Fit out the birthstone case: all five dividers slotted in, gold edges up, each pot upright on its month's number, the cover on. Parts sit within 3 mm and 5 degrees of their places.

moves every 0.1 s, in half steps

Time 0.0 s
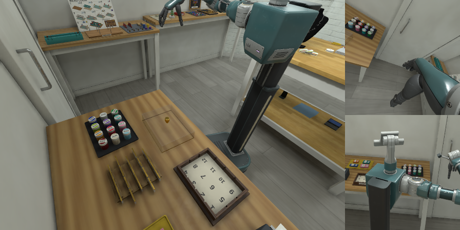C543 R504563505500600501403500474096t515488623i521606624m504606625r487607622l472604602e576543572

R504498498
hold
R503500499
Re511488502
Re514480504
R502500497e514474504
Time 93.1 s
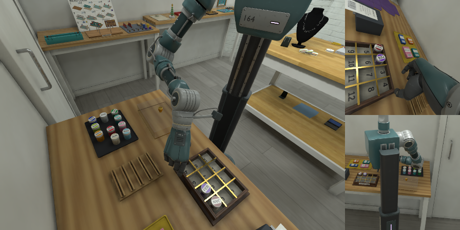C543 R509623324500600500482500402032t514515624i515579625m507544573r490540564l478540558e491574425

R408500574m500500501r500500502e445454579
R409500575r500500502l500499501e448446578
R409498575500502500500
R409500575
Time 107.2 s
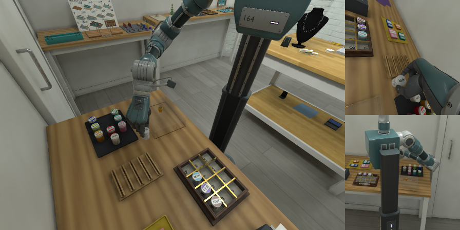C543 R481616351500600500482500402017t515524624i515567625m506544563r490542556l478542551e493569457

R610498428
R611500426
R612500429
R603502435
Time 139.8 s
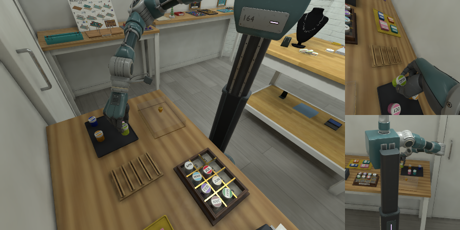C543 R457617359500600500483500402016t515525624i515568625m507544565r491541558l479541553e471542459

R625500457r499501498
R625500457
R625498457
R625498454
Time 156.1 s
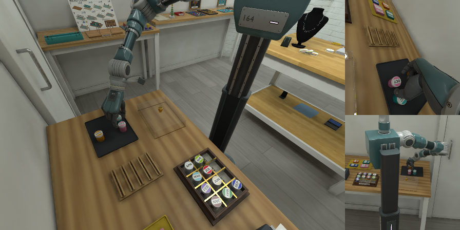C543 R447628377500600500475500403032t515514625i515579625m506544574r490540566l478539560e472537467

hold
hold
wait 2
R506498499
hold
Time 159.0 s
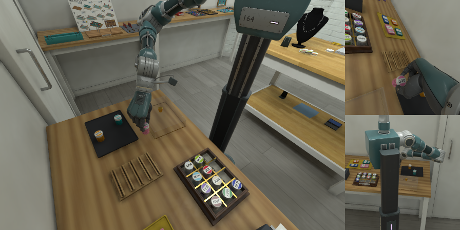C543 R481617358500600500474500403016t515524624i515567625m507544566r490540559l479540553e479551464

R615498438
R615498438e543578440
R616498437m500501498r500501499l500501499
R616498437
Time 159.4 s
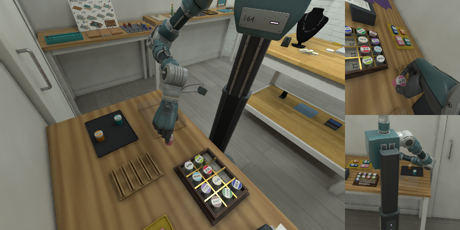C543 R505616345500600500474500404016t515524624i515567625m507544563r490541557l478541551e489569451

R617500440
R615500438500498500500r499502499l500501500
R615500438
R615498438
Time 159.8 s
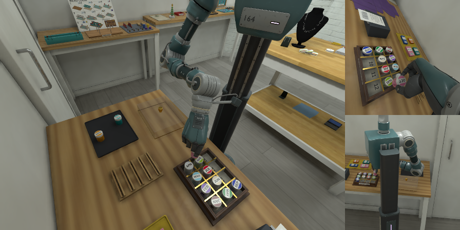C543 R529617331500600500474500403016t515524624i515567625m507545563r490543556l478542551e504582433

R614500440e572530420
R604502445e567520429
R590506453e561512442
R567510467e546508458
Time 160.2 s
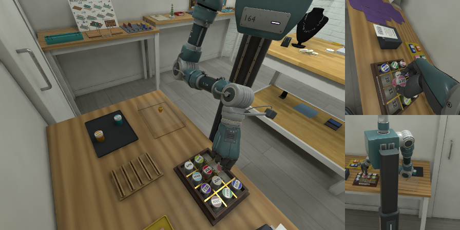C543 R550618320500600500474500403016t515524624i515567625m507545563r490543556l478542551e519587418

R543512478
R523508491
R508502498
hold
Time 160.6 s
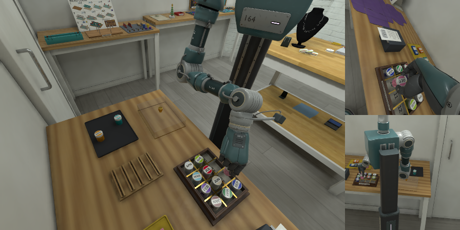C543 R553619318500600500474500403016t515524624i515567625m507545563r490543556l478542551e523587414

hold
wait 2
R502500501
R499500502
hold
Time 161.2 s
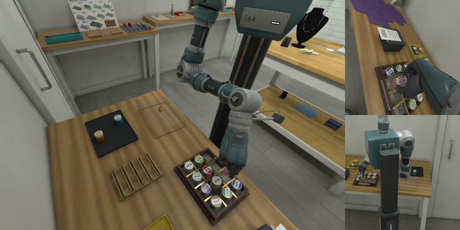C543 R553619318500600500474500403016t515524624i515567625m507545563r490543556l478542551e523587415

hold
hold
R506518499501500506500
R508536498502500511500
R510548499504500509500
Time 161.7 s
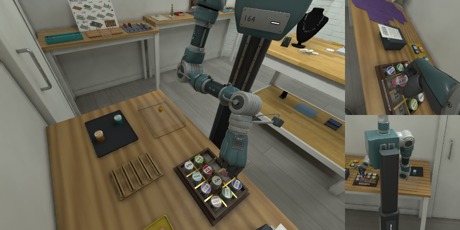C543 R553623318496600501474500403016t515524624i515567625m507545563r490543556l478542551e524588414

R507548500
R504540500
R502528501
R502514501
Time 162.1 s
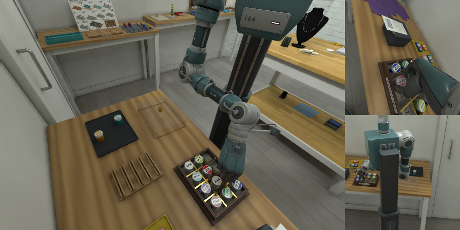C543 R554632317495600502474500403016t515524624i515567625m507545563r490543556l478542551e526588415

hold
hold
R502502501t500506499i501495499
Rt500499500i500499500
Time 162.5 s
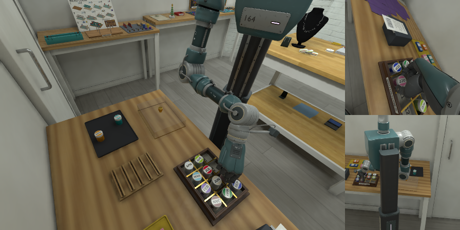C543 R554632317495600502474500403017t515524624i515567625m507545563r490543556l478542551e526588415

Ri500501500
Rt500498500i500502500
Rt500498500i500502500
R503498499t500497500i500503500
R504480498t500492500i500509500m500499504r500498504l501498502
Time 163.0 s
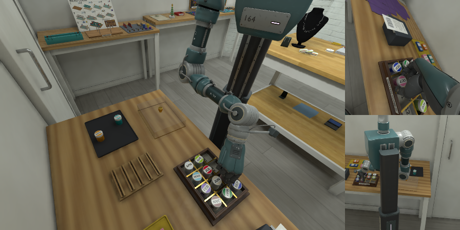C543 R554632318495600502474500403021t515522624i515569625m507545563r490543556l478542551e526588415

R507462493i500509500m500498507r500499503l500499503
R517462477498500496500m500498508r500498507l501498505
R525476461497500493500i500503500m500500506r500500504l500499503e510494462
R526492460497500493500m500501505r500500504
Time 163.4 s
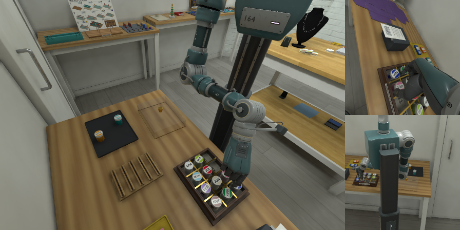C543 R556626313497600500474500403031t515514624i515578625m507543571r490541562l478540556e527587410

R520504468499500494500r500500502l501499503
R512506484r500500502
Rr500500502
Rl500500502
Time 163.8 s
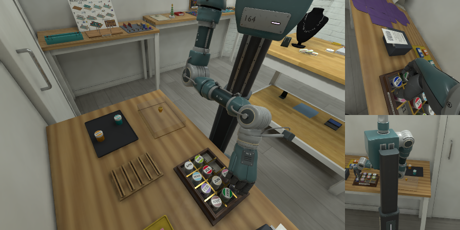C543 R559627308500600500474500403033t515514624i515579625m507544574r490541565l479539558e529587407

Rr500499501
R502502501t500503500i500497500r500499501
R504512500t500505500i500495500
R504522500498500499500
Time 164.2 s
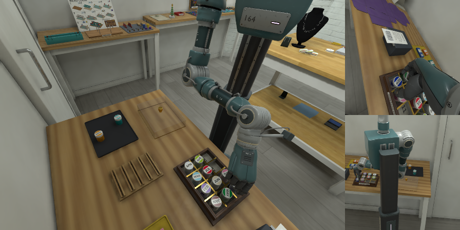C543 R559627308500600500474500403031t515515624i515578625m507544574r490540566l478539560e529587407

R504524500t500505500i500495500
R502520501t500504500i500495500
R502512501t500504500i500495500
Rt500504500i500495500
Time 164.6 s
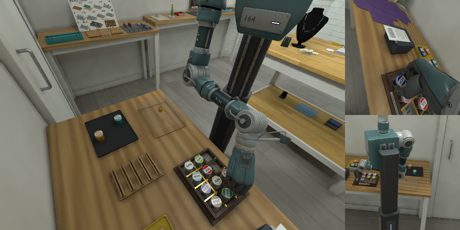C543 R559632308501600499474500403021t515521624i515571625m507544574r490540566l478539560e530587408

Rt500504500i500495500
Rt500504500i500495500
Rt500501500i500499500
Rt501505499i501495499m500500499r500500499l500500499
R502498501t501509498i502491498m500500497r500500497l501500497
R502496501t501511497i502489497
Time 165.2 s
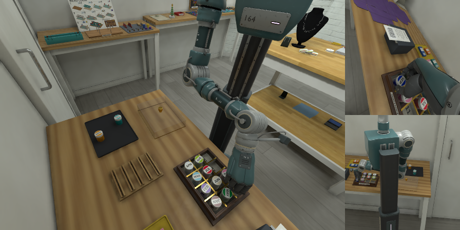C543 R559632308501600499474499403017t515524624i515568626m507544573r490540565l478539559e530587408

R501496498m500500497r500500497l501501497
R502498497t501512498i501488497m500500497r500500497l501501497
R503500495m500500497
Rm500500497r500500497l500500498
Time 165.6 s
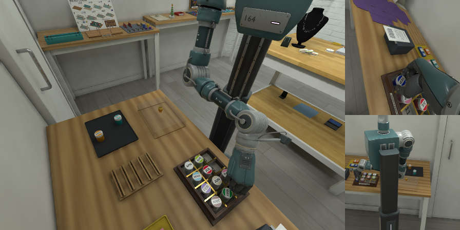C543 R559631308501600499474499403016t515525624i515567625m507544569r490540561l479540555e530587407

R502500501m500500497r500501497l500500498
hold
Rm500500497r500501497l500501498
hold
Rt500506499i500494499m500500499r500500499
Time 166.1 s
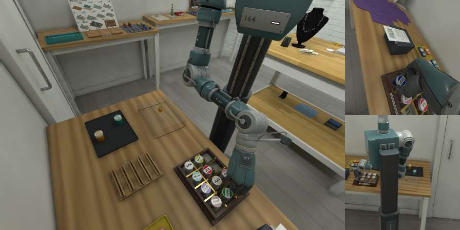C543 R559631308501600499474499403016t515525625i515567625m507544565r490541557l478541552e530587407

R502502501t500500499i501500500m500500502r500500501l500499501
Rt500499500i500501500m500500502
R502502501t500498500i500501500
Rt500498500i500502500
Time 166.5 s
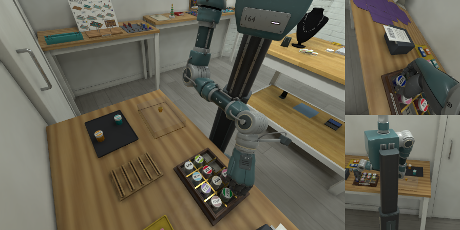C543 R559632308501600499474499403018t515523624i515569626m507544566r490541558l478540553e530587407

Rt500497500i500503500
R501490503t500493500i500508500m500500503r500500502l501500502
R498470503t500492500i500509500m500500505r500500504l500500503
R477460509t500494500m500500506r500499503
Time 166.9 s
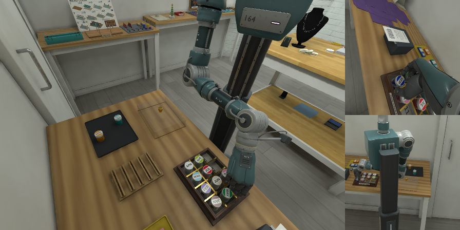C543 R559629308501600499474499403028t515517624i515576626m507544569r490541560l479540555e530587407

R445464522m499500505r500500502l500500502
R415474536r500500502l500500502e433494538
R395484545r500500502e421490549
R387492546m500500501r500500502l500500502e421484556
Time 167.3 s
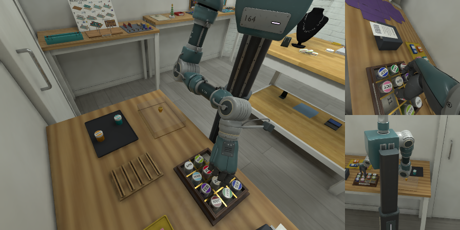C543 R543623314500600499474499403033t515514624i515579626m506544574r490541563l478540557e517586415

R386496548r500500502e423478560
R389498548r500500502e425472561
R389500548l501500501e429468559
R387500546e432462558
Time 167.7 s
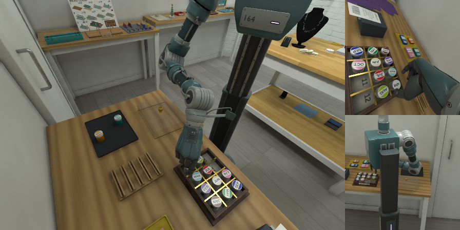C543 R518623325500600499475499403033t515514624i515579626m506544574r490541565l478539559e501580429

R387500546e434456558
R387500546e438452556
R389500548502502501500e442450553
R389500548
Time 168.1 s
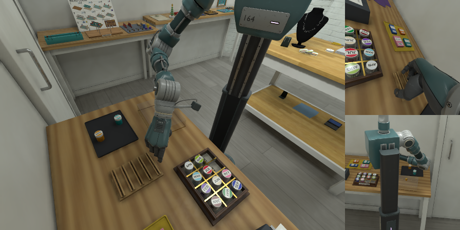C543 R493623335500600500474500403033t515514624i515579626m506544574r490541565l479539559e488571441

R387498546
R387498546
R387498546
R387500546
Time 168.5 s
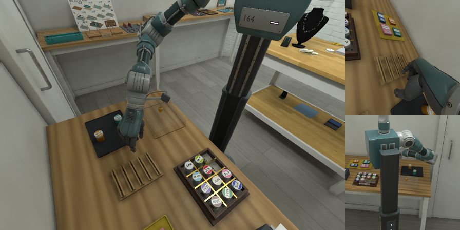C543 R469623345500600500474500403033t515514624i515579626m506544574r490541565l479539559e479559449

R389500548
R389500548
R389502548
R395506545
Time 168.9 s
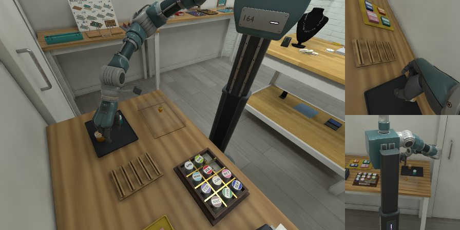C543 R444623355500600500474500403033t515514624i515579626m506544574r490541565l479539559e473549453

R408510541
R432516532
R458520521
R482516510
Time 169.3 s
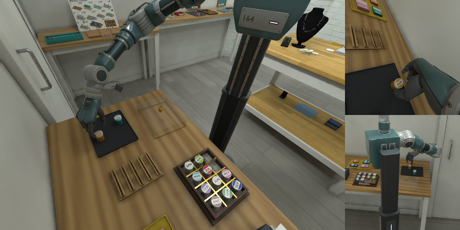C543 R429626362500600500474500404033t515514624i515579626m506544574r490541565l479539559e471548451

R495506504
hold
hold
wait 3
R506496499
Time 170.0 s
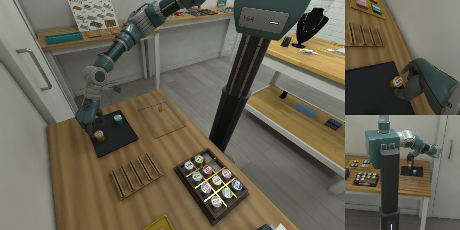C543 R427628362500600500474500403033t515514624i515579626m506544574r490541565l479539559e471549450

hold
hold
hold
hold
Re511520498
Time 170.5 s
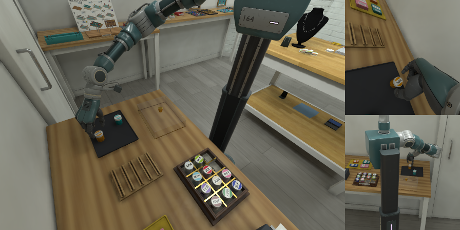C543 R427627362500600500474500403033t515514624i515579626m506544574r490541565l479539559e471548450

Re521534497
R506502502e527538496
R504500500500500500500e526538493
Re527538491
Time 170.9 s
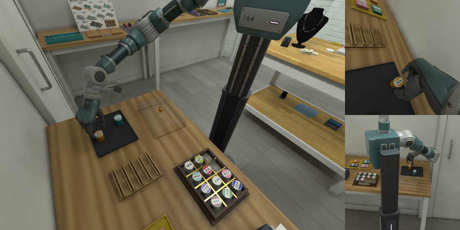C543 R427627362500600500474500403033t515514624i515579626m506544574r490541565l479539559e476556450

Re525534490
R503498502500500500500
hold
hold
hold
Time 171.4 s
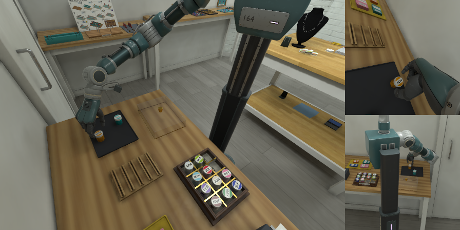C543 R427628362500600500474500403033t515514624i515579626m506544574r490541565l479539559e480560449

R499512497t500503500i500497500
R497524498t500505500i500495500
R499526497500498500500t500505500i500495500
R503518499t500505500i500494500
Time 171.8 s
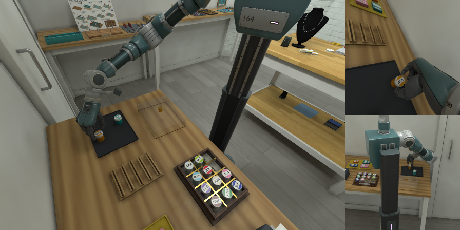C543 R426632362500600500474500403027t515518624i515575626m506544574r490541565l479539559e480562447

R504510500t500504500i500494500
Rt500504500i500494500
Rt500504500i500494500
Rt500504500i500494500
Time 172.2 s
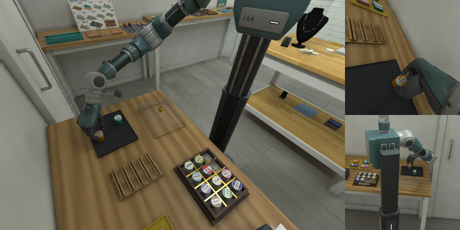C543 R426633362500600500475500403020t515522625i515569626m506544574r490541565l479539559e481562446

Rt500505500i500494500
R503494499t500503499i500496499
R504474500t501508498i501492497m500500498r500500498l500500499
R510450499t501512497i502488496m500500497r500500497l500500497
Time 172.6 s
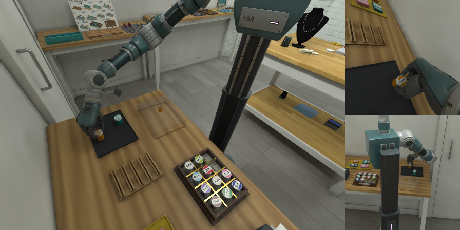C543 R426630362500600500475500403017t515523624i515566625m506544573r490541565l479540558e480561447

R533436493
R559438486t501512497m500500497r500500497
R586452477i501489497m500500497r500500497l501501498
R607466471m500500497l501501498
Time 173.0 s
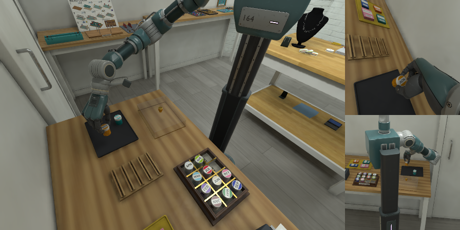C543 R440619358500600500475500403016t515524624i516566625m506544570r490541561l479540555e480558454

R618480468m500500497r500500497l501501498e527524513
R620490468m500500497l500500498e534534503
R621496466m500500497r499501497l500500498
R619498467
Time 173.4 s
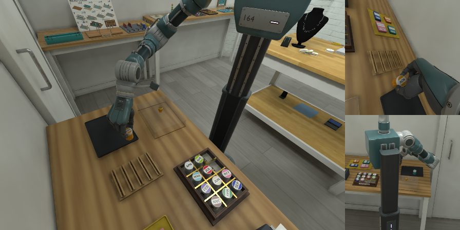C543 R462617352500600500475500403016t515524624i516566625m506544566r490541558l479540553e486564455

R620500468m500500497l500501498
R620498468
R620498468m500501498r500501499l500501499
R620500468
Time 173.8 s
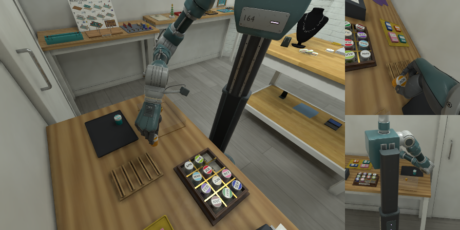C543 R490617344500600500475500403017t515524624i515566625m506544563r490542557l478542551e496574451

R620500468
R620498468
R620498468
R620500468
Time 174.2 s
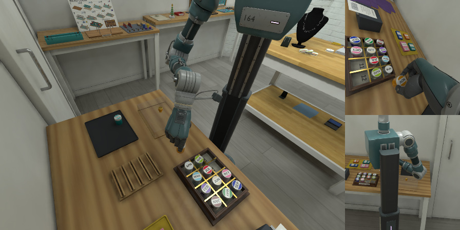C543 R516617337500600500475500403017t515524624i515566625m506545563r490542556l478542551e510583442

R620500468
R618502468
R607504471
R591506477e526508460
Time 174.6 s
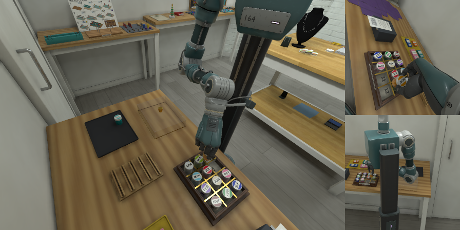C543 R537617331500600500474500403017t515524624i515566625m506545563r490542556l478542551e526589433

R567510484e489500465
R540512490e478496474
R519508496500500500500e488498485
hold
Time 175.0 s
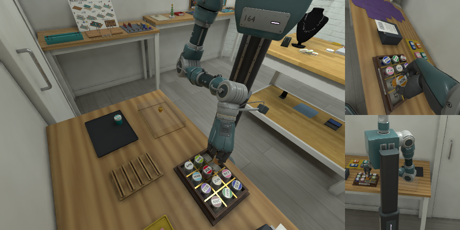C543 R546619328500600500474500403017t515524624i515566625m506545563r490542556l478542551e524589428

hold
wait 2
R503500499
hold
R503502499
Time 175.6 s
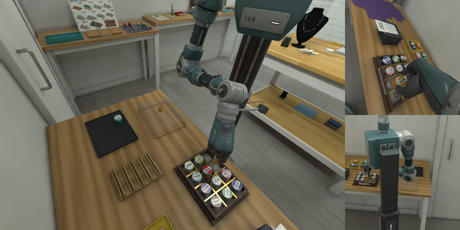C543 R546620328500600500474500403017t515524624i515566625m506545563r490542556l478542551e523589428

hold
hold
hold
R504516500
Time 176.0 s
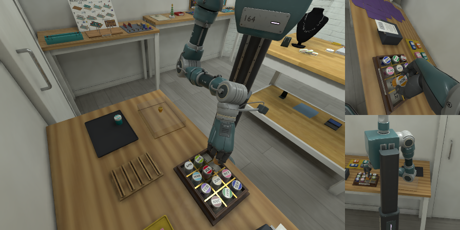C543 R546620328500600500474500403017t515524624i515566625m506545563r490542556l478542551e523589428

R506534499
R506546499
R504546500
R503538502
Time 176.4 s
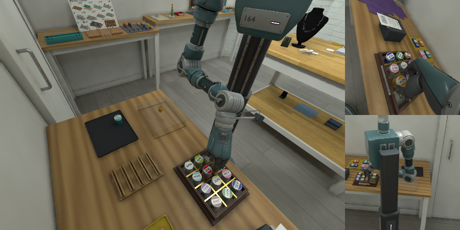C543 R547629328500600500475500403017t515524624i515566625m506545563r490542556l478542551e524589429

R503526502
R504512500
R503504499
hold
hold
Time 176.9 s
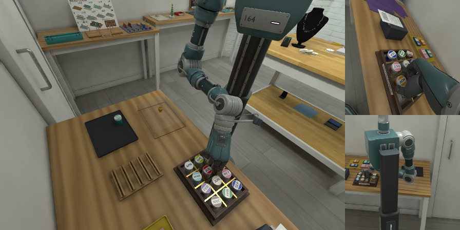C543 R547632328500600500474500403017t515524624i515566625m506545563r490542556l478542551e525589430

hold
hold
R503498502
hold
hold
R503498499
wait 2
R503500499t500512498r500501499
R502500497
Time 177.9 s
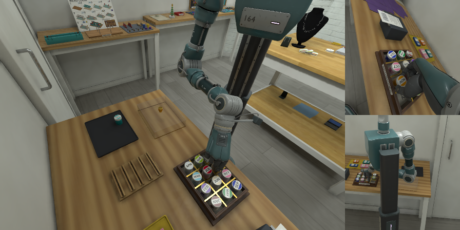C543 R547632328500600500474500403017t515524624i515566625m506545563r490542556l478542551e525589430

hold
R503498499
hold
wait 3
R502502501t500506499i500494499
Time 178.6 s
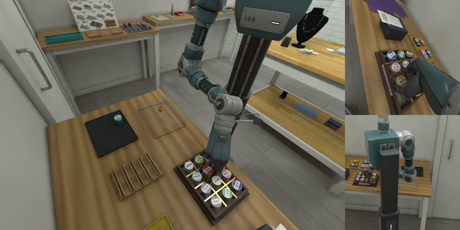C543 R547632327500600500474500403017t515524624i515566625m506545563r490543556l478542551e525589429

R502504501t501500500i500499500
Rt500499500i500501500
R504500500t500498500i501501500
Rt500498500i501502500
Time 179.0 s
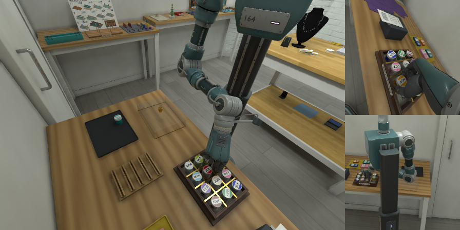C543 R547632327500600500474500403020t515522624i515568626m506545563r490543556l478542551e525589429

R504496500t500497500i500503500
R499480502t500493500i500510500m500499504r500499504l501498502
R488462507i499510500m500498507l501498503
R459460524m500498508r500498507l500498505e461490520
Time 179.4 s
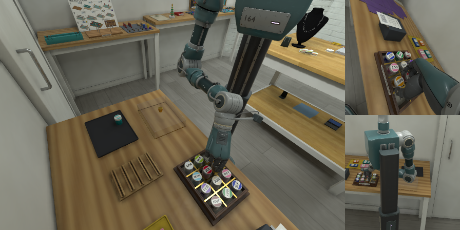C543 R546628328501600500474500403029t515516624i515576626m506543567r490542559l479540553e524589430

R428468542m500500506e438482541
R405480556m500501504r500501503e426472560
R394488562m500501503r500500502l501500502e421462571
R390494565r500500502e421452575
